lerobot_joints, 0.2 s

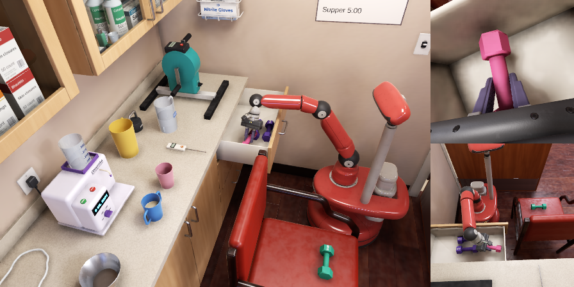R joints -1 26 11 62 20 82 -69, 620 168 762, 9 43 -90, 98 -20 0, 25. Torso joints 152. Camera 291 1526 1969, 27 -70 -66, -95 -31 -7
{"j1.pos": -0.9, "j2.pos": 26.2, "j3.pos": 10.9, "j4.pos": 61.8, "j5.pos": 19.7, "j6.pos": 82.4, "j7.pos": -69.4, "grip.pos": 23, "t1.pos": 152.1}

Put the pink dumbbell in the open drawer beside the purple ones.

{"j1.pos": -0.9, "j2.pos": 26.2, "j3.pos": 10.9, "j4.pos": 62.0, "j5.pos": 19.8, "j6.pos": 82.2, "j7.pos": -69.5, "grip.pos": 0, "t1.pos": 152.3}
